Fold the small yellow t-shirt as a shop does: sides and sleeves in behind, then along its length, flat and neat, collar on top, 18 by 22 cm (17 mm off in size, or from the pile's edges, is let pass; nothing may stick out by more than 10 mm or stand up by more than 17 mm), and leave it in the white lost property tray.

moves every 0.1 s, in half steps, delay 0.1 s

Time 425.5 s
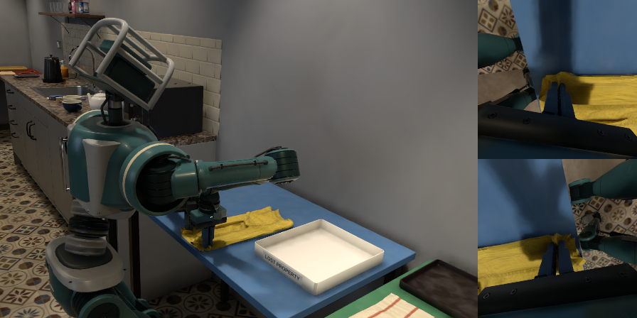C518 R482679551500600500417500444006e531590505 L464677576500600500596500529002e421628638

L500504500
R500506500
hold
hold
R501504499
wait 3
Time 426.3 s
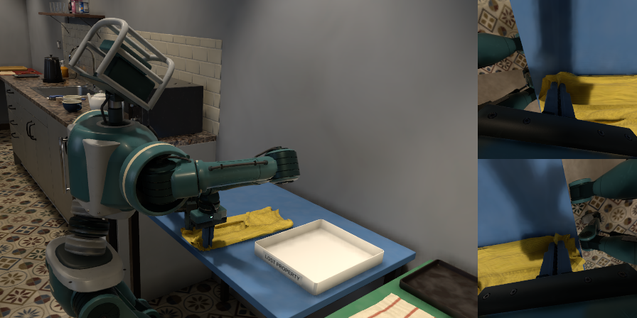C518 R482679551500600501417500444003e531590505 L464677576500600500596500529002e421628638

R501500499 L500500500
R501496499 L501496501
R503490500 L501490501
R501484501 L501484501
R503476503497500500500 L503476503
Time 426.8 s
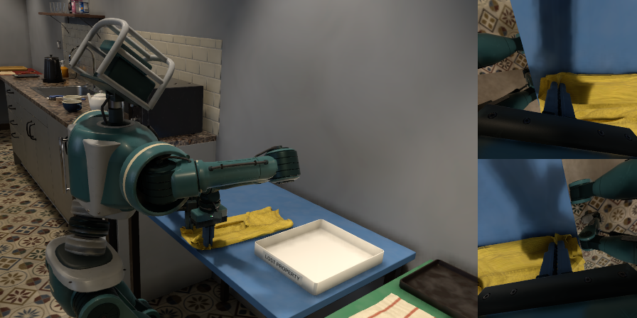C518 R482677551500600500417500444003e531590504 L464676576500600500596500529002e421627638

R504470501 L503470503500498500500
R506466503 L506466503
R506464503 L506464503
R507458504 L507460504
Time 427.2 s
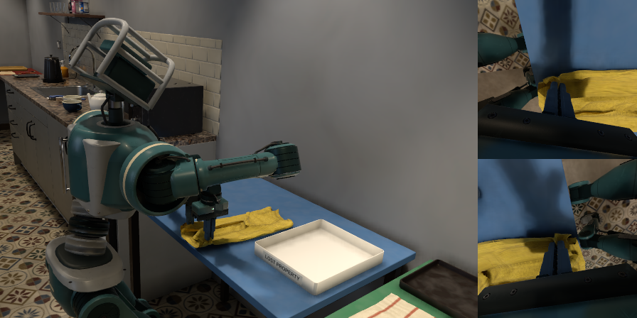C518 R483671552500600499417499445003e531586503 L465670577500600500596500530002e422625638

R508454506 L508456506500498500500
R510450507 L511450506
R511448509 L514446509500498500500
R514448509e496468484 L515448510500498500500e513456507
